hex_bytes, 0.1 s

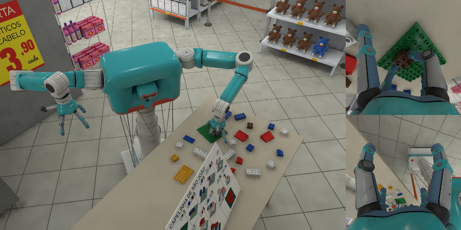R -461 811 801, 0 100 0, 40 -1 92, 126, tips 0 -73 123, 72 0 123, 0 72 123, -72 0 123. L 211 1114 988, -3 100 7, -83 2 -56, 26, tips 0 19 122, 82 0 120, 0 -21 122, -75 0 122. Base. Camera 1137, -2 70 71, 100 3 0

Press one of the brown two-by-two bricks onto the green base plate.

8008008008008008000008008008008008008008008008008008008008007FD7E0800800800C5280081C8068008008008007EE803800800800800800800
